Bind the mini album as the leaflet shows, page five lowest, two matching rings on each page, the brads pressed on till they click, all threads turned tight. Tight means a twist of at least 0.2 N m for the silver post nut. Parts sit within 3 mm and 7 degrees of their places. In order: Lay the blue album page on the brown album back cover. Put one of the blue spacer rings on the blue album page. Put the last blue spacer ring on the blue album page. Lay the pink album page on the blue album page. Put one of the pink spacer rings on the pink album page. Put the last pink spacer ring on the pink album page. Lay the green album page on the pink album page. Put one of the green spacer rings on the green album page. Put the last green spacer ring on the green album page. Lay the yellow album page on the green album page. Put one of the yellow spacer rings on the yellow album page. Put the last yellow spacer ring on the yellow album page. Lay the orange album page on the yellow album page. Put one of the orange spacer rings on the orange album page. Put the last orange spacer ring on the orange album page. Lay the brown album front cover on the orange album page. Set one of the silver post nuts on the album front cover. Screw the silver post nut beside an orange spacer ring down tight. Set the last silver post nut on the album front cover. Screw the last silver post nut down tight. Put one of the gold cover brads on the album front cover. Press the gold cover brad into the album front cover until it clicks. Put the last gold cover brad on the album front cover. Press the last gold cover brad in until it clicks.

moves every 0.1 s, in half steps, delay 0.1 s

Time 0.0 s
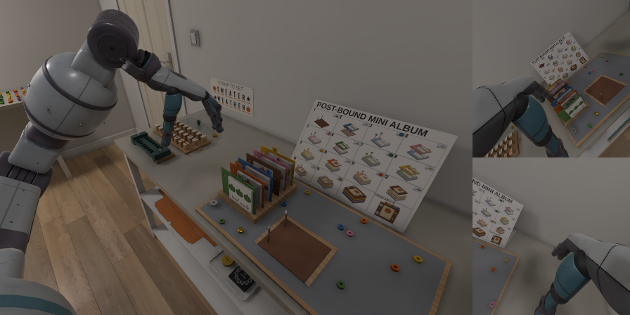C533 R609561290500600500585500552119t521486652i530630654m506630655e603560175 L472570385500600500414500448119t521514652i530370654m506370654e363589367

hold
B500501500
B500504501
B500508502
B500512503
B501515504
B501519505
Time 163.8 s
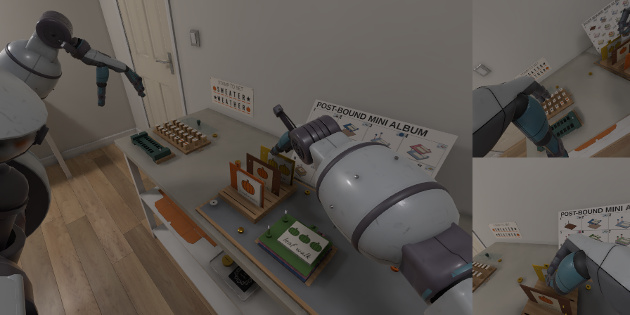C533 R531598411451571550572501569000t523551650i529565652m509554590e560570252 L396570460500600500424500436119t521514652i530370654m506370654e292589424

R508506541503530519500
R507510538503528519500
R506512536502524516500
R506512527501520512500
R503510519501514507500
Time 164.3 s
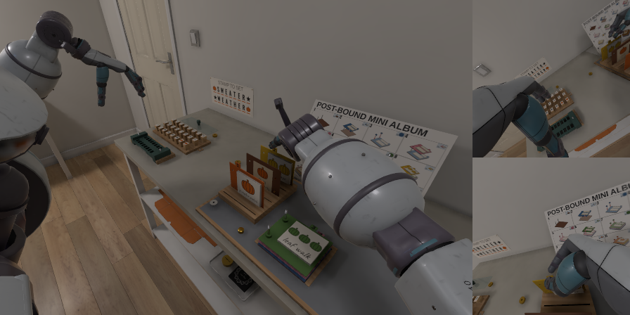C533 R533600421454563563585513550003t521541653i524575655m509555593e560574262 L396570460500600500424500436119t521514652i530370654m506370654e292589424

hold
hold
hold
R497516501
R497532501e500512500
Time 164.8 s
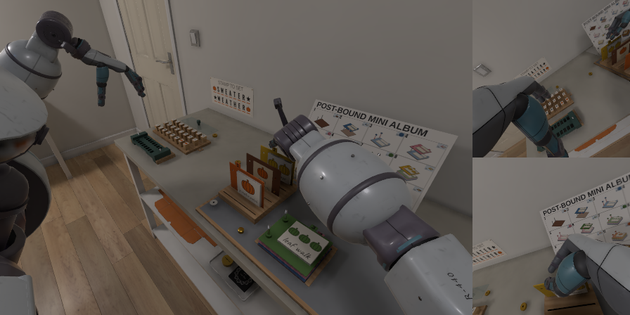C533 R534601423455562565587514546003t521541653i524575655m509555593e560575263 L396570460500600500424500436119t521514652i530370654m506370654e292589424

R497540501e499516502
R499530502e499512502
R499518502
R500506500
hold
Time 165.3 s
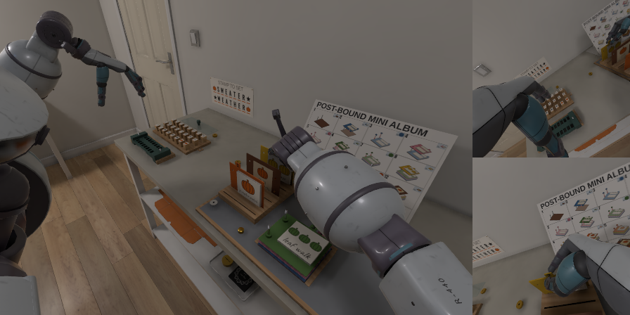C533 R533608423455562565587514547003t521541653i524575655m509555593e560579263 L396570460500600500424500436119t521514652i530370654m506370654e292589424

hold
Rt500503500i500496500
Rt500504500i501494500
Rt500504500i501494500
Rt500504500i501494500
Rt500504500i500494500
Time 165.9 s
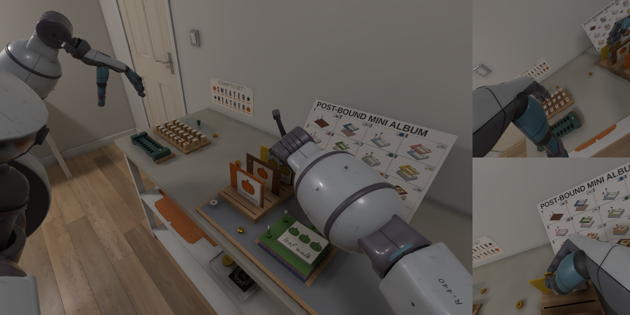C533 R533608423455562565587514547000t521545653i525569656m509555593e560579263 L396570460500600500424500436119t521514652i530370654m506370654e292589424

hold
Rt500499500i500497499
Rt501506498i502492497m500500498
Rt502514495i503486495m500499496
Rt502520493i503483493
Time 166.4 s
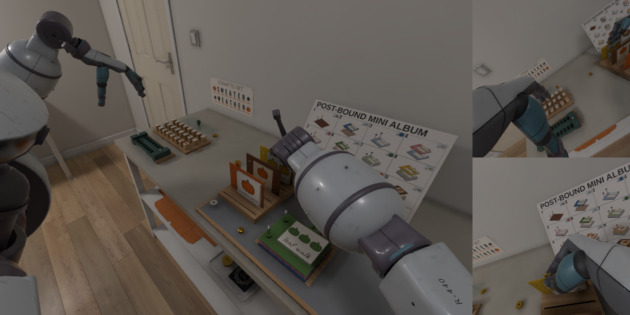C533 R533608423455562565587514546000t522546653i526563655m509554591e560579263 L396570460500600500424500436119t521514652i530370654m506370654e292589424

Rm500500496
R496488498i502485494m500500496
R496468498m500500496
R502440495i503483493m500500496
R510418487e502456486
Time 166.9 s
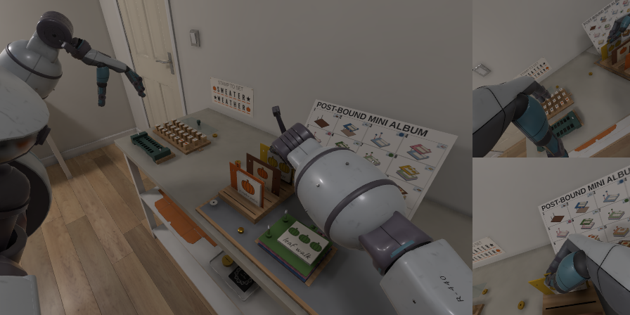C533 R533602423455562565587514547000t521548653i526564655m509554585e560576263 L396570460500600500424500436119t521514652i530370654m506370654e292589424

R523410478499500502500t503517494m500500496e502448477
R537412466e500450465
R555430452496500505500m500500496e500460447
R573454441492500507500
R584476435491500509500
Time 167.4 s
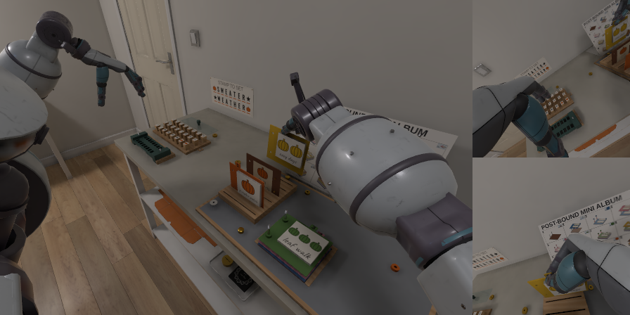C533 R544583413454562564587518546000t521548653i525565655m509554580e560565253 L396570460500600500424500436119t521514652i530370654m506370654e292589424

R587490434490500513500m500502499
R578494439484500515500e497490459
R563500447478502521500e497482481
R541502462474502523500
R519508478471502526500
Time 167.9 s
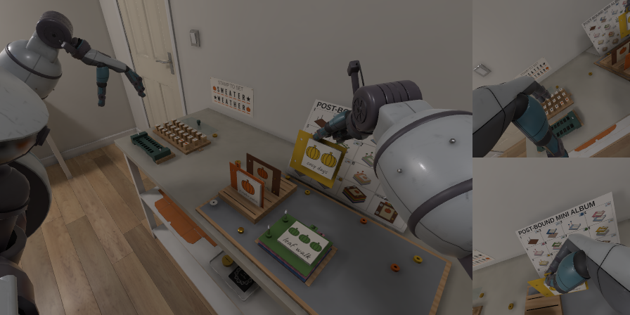C533 R562582398444562555583538541000t521548653i525565655m509556579e560563244 L396570460500600500424500436119t521514652i530370654m506370654e292589424

R506514487469502525500
R501516487470502524500
R499518487470502524500
R498522484471502524500e500490533
R499526482471502526500e499490530
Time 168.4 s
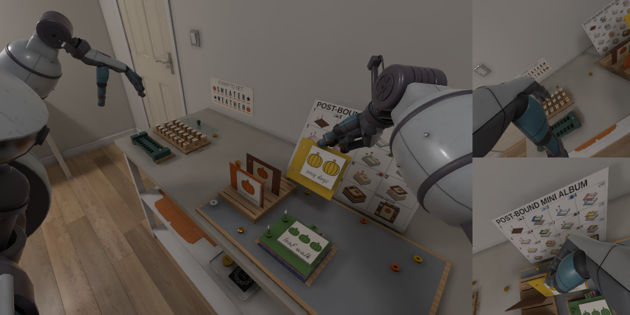C533 R562586393431560540571565525000t521548653i525565655m509556579e560561252 L396570460500600500424500436119t521514652i530370654m506370654e292589424

R497528481471502526500
R496532479469502525500
R495534478470502524500
R494536475471502524500
R493536473471502524500
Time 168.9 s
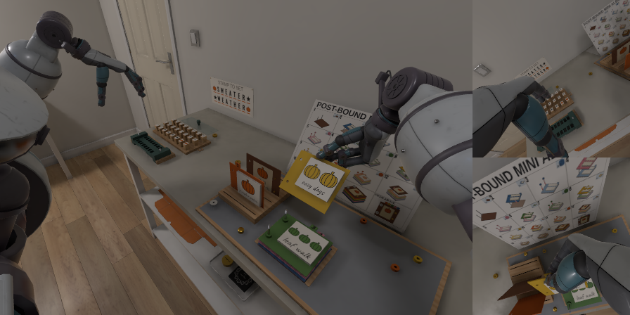C533 R560593387420552528556583506000t521548653i525565655m509556579e560561258 L396570460500600500424500436119t521514652i530370654m506370654e292589424

R491540472471502526500
R488542468471502526500e500510520
R487546466471502526500
R485542465471502524500t505517494
R482546463471502524500
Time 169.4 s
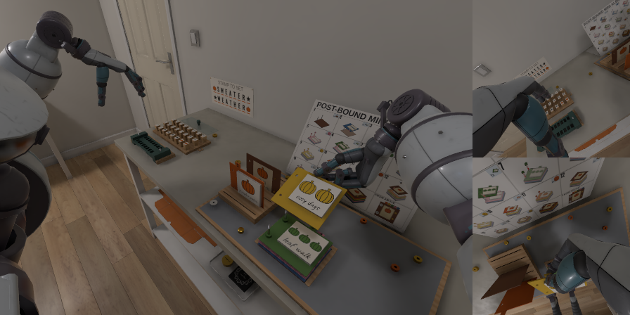C533 R556604378409536519533592480000t521548653i525565655m509556579e560566263 L396570460500600500424500436119t521514652i530370654m506370654e292589424

R479546460471502524500
R478546457471500524500
R480542458474500523500
R483534466478500519500
R487524475484500515500e500510500
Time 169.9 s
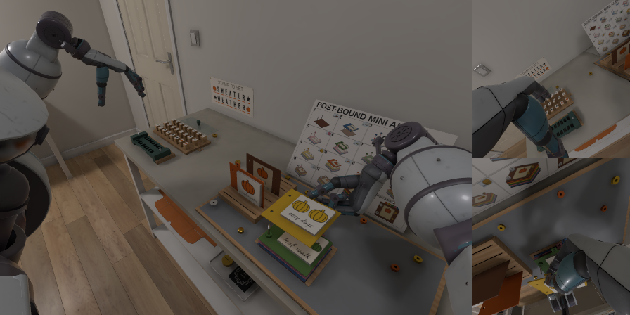C533 R551614367403521514513590459000t521548653i525565655m509556579e560574263 L396570460500600500423500436119t521514652i530370654m506370654e292589424

R491514485490500508500
R494506493
hold
R500500500
hold
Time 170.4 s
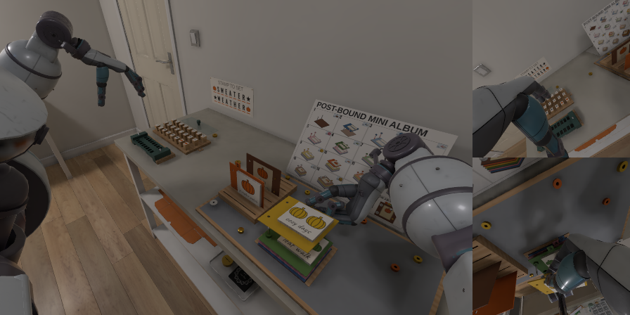C533 R549616365402518513510589455000t521548653i525565655m509556579e560574263 L396570460500600500424500436119t521514652i530370654m506370654e292589424

R502506501500498500500
R501516503500496500500
R501522503499494497500
R501522503499494497500
R501516503499496497500
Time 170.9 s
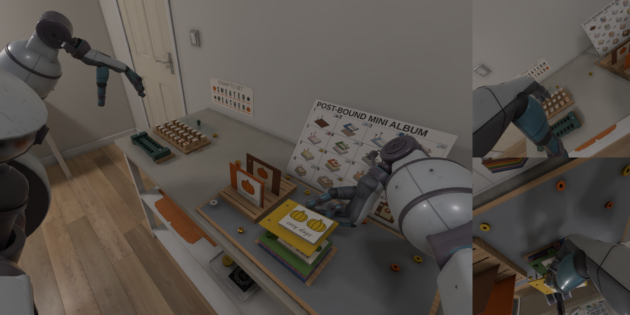C533 R550620366402519509513588455000t521548653i525565655m509556579e560575265 L396570460500600500424500436119t521514652i530370654m506370654e292589424

hold
hold
hold
R500502500
R500504500499500502500
R500508500
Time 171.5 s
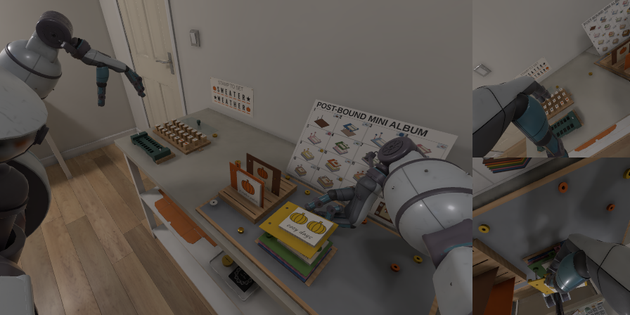C533 R550621366402519508513588455000t521548653i525565655m509556579e560576266 L396570460500600500424500436119t521514652i530370654m506370654e292589424

R500510500
R498508499
R498504499
R500502500
R504504502
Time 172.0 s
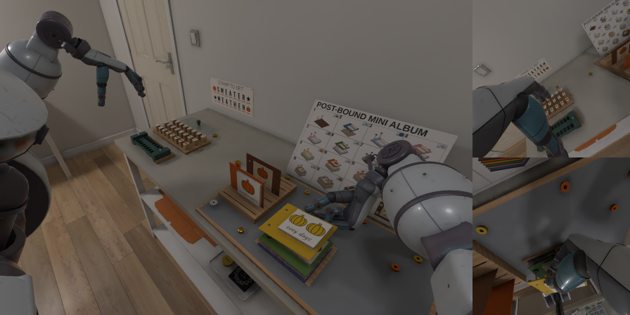C533 R550623366402519508513588454000t521548653i525565655m509556579e560577266 L396570460500600500424500436119t521514652i530370654m506370654e292589424

R502506501
R500508500
Rt506518493i503484493
hold
hold
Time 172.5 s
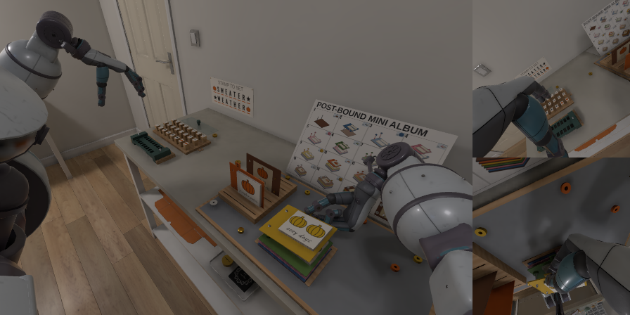C533 R550624366402519508513588454000t521549652i525565655m509556579e560577266 L396570460500600500424500436119t521514652i530370654m506370654e292589424

hold
R500502500495500496500
R500506500493500492500
R497508501489500491500
R497510501490500489500
R498510504490500489500
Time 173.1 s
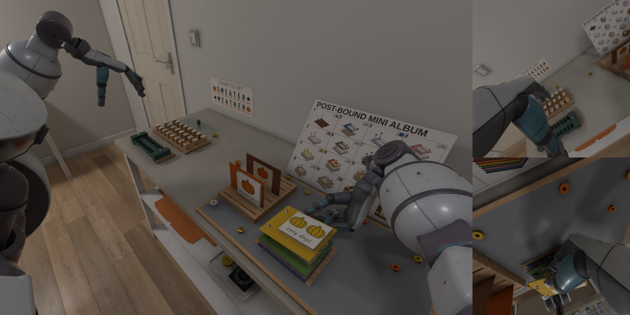C533 R549626366403524507517584449000t521549652i525566655m509556579e560576268 L396570460500600500424500436119t521514652i530370654m506370654e292589424

R499508502491498491500
hold
hold
hold
R504500500t504512496i502487495
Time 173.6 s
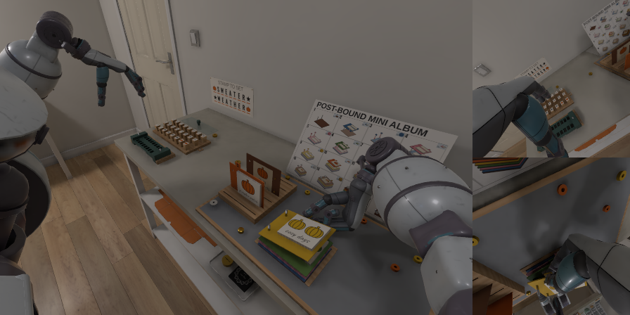C533 R549627366405529505522581445000t521549652i525566655m509556579e560575269 L396570460500600500424500436119t521514652i530370654m506370654e292589424

R513498499t501504499i500495499e499490502
R529490500t500499500i500501500e499476508
R542476499e497462512
R543452497i500500499e497458512
R529434498t500499500i500501500e497452507
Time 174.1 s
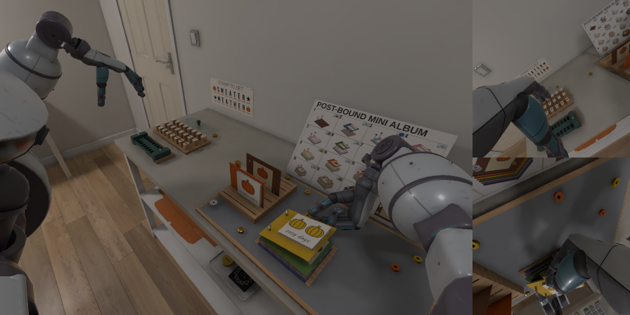C533 R555624366404529505522581446000t521547652i525567655m509556579e560569272 L396570460500600500424500436119t521514652i530370654m506370654e292589424

R516438498t500495500i499506500m500499505e496448505
R509454500t500494501i499507500m500500507e496460505
R506476501t500496501m500500507
Rm500500504
Rm500500503
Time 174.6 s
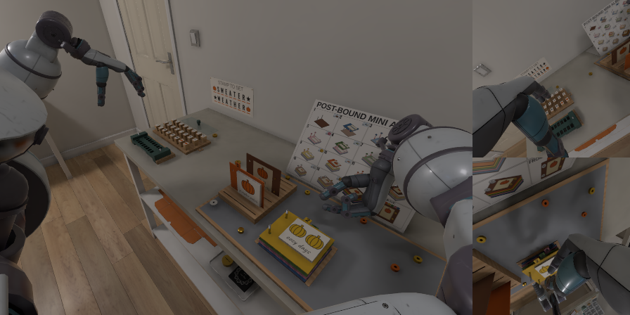C533 R559612365405530505522581446002t521542653i524574655m509556586e559561273 L396570460500600500424500436119t521514652i530370654m506370654e292589424

R500500500m500500503
hold
Rt500494501i499508502m500498504
Rt500478503i498526503
R500500500t500460502i497544500m500499503
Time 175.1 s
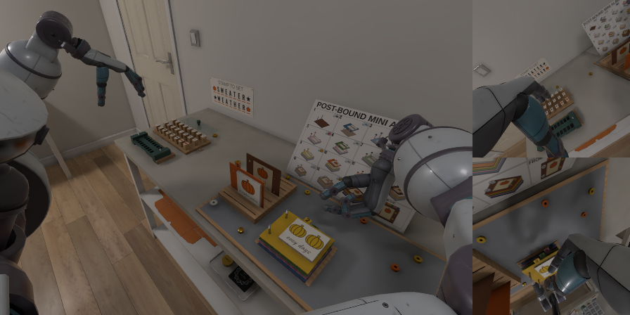C533 R559612365405529505522581446007t521539654i523578656m509554591e559561273 L396570460500600500424500436119t521514652i530370654m506370654e292589424

Rt501454498i499545496
Rt501464496i500531495
hold
Rt500492498
hold
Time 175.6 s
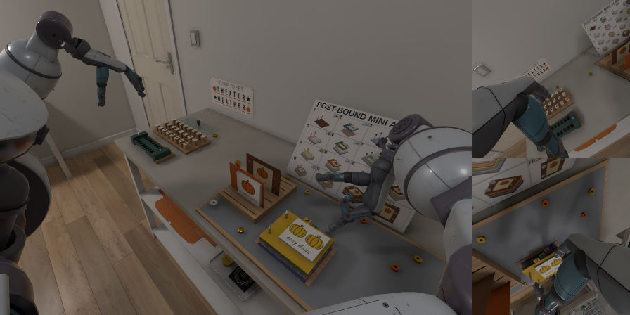C533 R559612365405529505522581446083t522488652i522629653m509554593e559561273 L396570460500600500424500436119t521514652i530370654m506370654e292589424

hold
hold
R500502504505494498500t500507502i500497501
R500504509511488496500t500510501i500494501
R501508518515480496500t500513501i500491501
R502510521518474495500t500511500i500490500
